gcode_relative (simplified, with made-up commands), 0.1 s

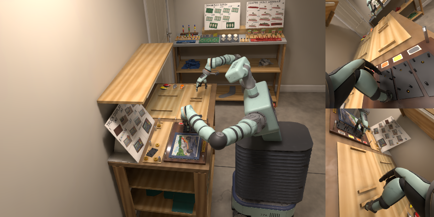R 482 -220 110, 0 0 -100, 82 58 0, 42, tips 13 2 105, 12 76 106, 5 37 62. L 541 162 35, -1 0 -100, -44 90 1, 35, tips 13 -6 105, 13 -72 105, 5 -37 57. Base. Camera 272 1581 1085, 24 -82 -53, -97 -22 -10

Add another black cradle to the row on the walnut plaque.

T1 G91 G1 X0.0 Y0.0 Z0.0 A0.0 B0.0 C0.0 S41.8
T2 G91 G1 X0.0 Y0.0 Z0.0 A0.0 B0.0 C0.0 S41.4
T2 M100 (index) 0.0 -1.0 0.0
